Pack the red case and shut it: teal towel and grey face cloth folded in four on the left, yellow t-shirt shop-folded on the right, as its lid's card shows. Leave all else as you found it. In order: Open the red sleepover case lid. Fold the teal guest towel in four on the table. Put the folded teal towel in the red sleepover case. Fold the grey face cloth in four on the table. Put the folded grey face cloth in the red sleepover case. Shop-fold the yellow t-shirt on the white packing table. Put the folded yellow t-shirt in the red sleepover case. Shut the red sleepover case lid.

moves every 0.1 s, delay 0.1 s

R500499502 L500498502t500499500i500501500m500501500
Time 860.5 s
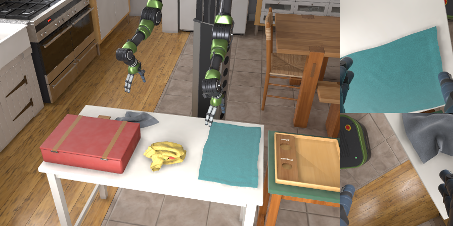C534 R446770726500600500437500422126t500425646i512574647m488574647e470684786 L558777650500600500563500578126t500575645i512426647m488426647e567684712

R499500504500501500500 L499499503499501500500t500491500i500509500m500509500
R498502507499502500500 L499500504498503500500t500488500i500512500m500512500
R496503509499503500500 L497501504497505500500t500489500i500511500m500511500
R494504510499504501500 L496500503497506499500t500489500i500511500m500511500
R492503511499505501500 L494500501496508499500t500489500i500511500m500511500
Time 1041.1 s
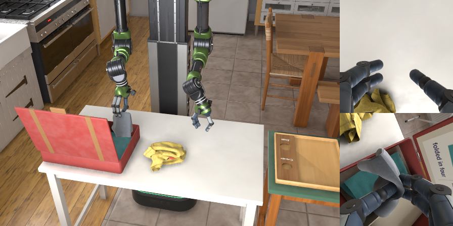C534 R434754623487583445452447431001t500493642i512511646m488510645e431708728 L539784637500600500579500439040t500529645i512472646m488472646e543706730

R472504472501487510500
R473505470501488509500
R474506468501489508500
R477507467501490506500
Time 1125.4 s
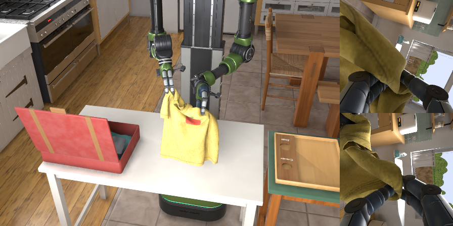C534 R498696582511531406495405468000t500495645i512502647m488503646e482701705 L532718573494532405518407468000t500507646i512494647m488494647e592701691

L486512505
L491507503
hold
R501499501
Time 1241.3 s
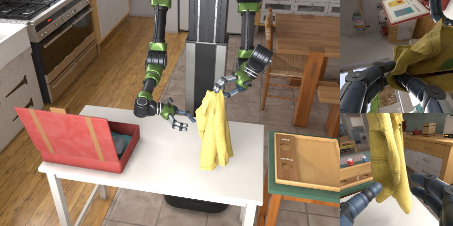C534 R519743588579518441440500420044t500469646i512530646m488530647e481710689 L548693576410524465529595492000t500503645i512492647m488492647e595712668

R521502487
R521503487
R520502487
R520503487
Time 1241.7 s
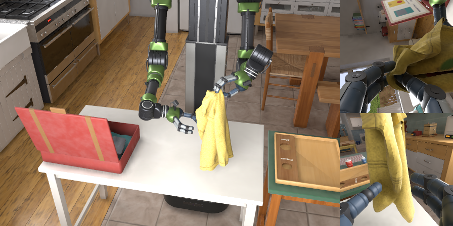C534 R525744583579517441440500420044t500469646i512530646m488530647e482708685 L548693576410524465529595492000t500503645i512492647m488492647e595712668

R518502489
R514502492
R509500495
hold
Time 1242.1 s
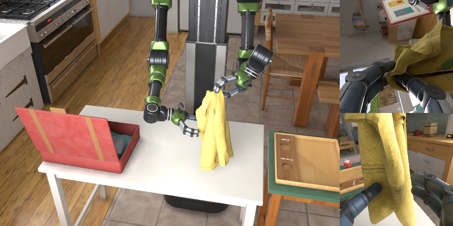C534 R531745579579517441440500420044t500469646i512530646m488530647e484705679 L548693576410524465529595492000t500503645i512492647m488492647e595712668

hold
hold
hold
hold
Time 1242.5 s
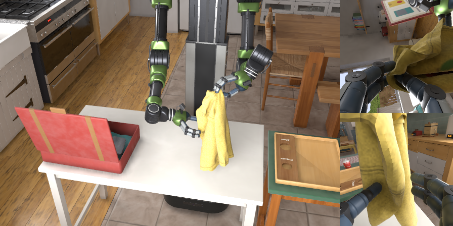C534 R532745579579517441440500420044t500469646i512530646m488530647e484705679 L548693576410524465529595492000t500503645i512492647m488492647e595712668

hold
hold
R499499502
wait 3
Rt500504500i500496500m500495500
Rt500505500
Rt500505500i500496500m500495500
Rt500505500i500496500m500495500
Rt500505500i500496500m500495500
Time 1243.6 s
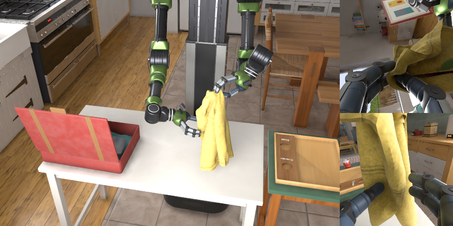C534 R532745579579517441440500420035t500473646i512526646m488526647e484705679 L548693576410524465529595492000t500503645i512492647m488492647e595712668

Rt500505500i500496500m500495500
Rt500505500i500496500m500495500
Rt500505500i500496500m500495500
Rt500505500i500496500m500495500
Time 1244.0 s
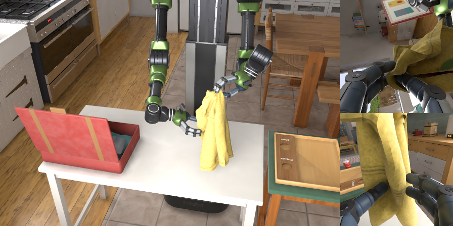C534 R532745579579517441440500420024t500479646i512522646m488520647e484705679 L548693576410524465529595492000t500503645i512492647m488492647e595712668

Rt500505500i500496501m500494500
Rt500505500i500496501m500494500
Rt500505500i500495500m500494500
Rt500505500i500494500m500494500
